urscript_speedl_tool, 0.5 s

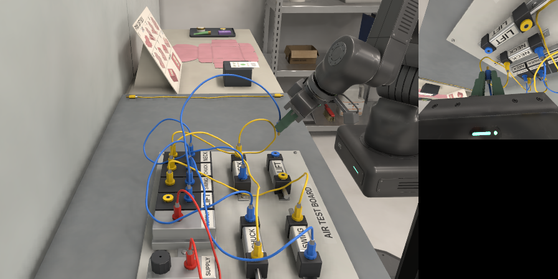R 173 390 816, -44 81 40, -61 5 -79, 12. Base. Camera 524, 0 47 88, 100 0 0

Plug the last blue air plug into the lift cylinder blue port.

speedl(in_tool([0.034, 0.004, 0.056, 0.02, 0.03, 0.17]), a=5)
rq_move(254)
set_base([0.000, 0.000, 0.000])
